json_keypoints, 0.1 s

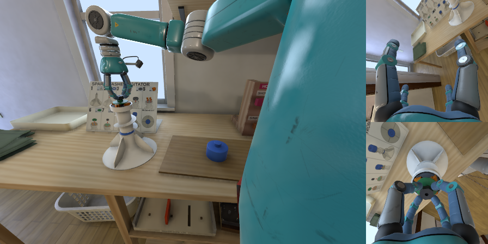R 575 -327 260, 1 0 -100, -38 92 0, 29, tips 0 -21 121, 20 0 121, 0 21 121, -23 0 122. L 383 254 457, 70 -53 -48, -66 -74 -15, 126, tips 0 73 123, 73 0 123, 0 -73 123, -73 0 123. Base. Head -57 26. Camera 127 -76 369, 50 -75 -43, -83 -55 0
{"right": {"points": [573.7, -326.7, 380.2, 584.2, -349.6, 260.3, 565.3, -303.9, 260.1], "thumb": [0.0, -21.4, 121.5], "index": [20.4, 0.0, 121.4], "middle": [0.0, 21.4, 121.5], "ring": [-22.5, 0.0, 122.0]}, "left": {"points": [299.6, 317.7, 515.1, 335.1, 200.6, 446.1, 431.6, 308.0, 468.2], "thumb": [0.0, 72.7, 123.1], "index": [72.8, 0.0, 123.1], "middle": [0.0, -72.8, 123.1], "ring": [-72.8, 0.0, 123.1]}, "base": [0.0, 0.0, 0.000], "head": [-0.987, 0.449]}

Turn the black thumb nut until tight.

{"right": {"points": [538.2, -353.2, 393.0, 558.2, -379.7, 275.2, 544.1, -334.5, 272.2], "thumb": [0.0, -20.4, 121.5], "index": [20.6, 0.0, 121.5], "middle": [0.0, 20.8, 121.2], "ring": [-20.7, 0.0, 121.6]}, "left": {"points": [298.8, 317.5, 515.2, 334.4, 200.4, 446.2, 430.9, 307.8, 468.4]}}
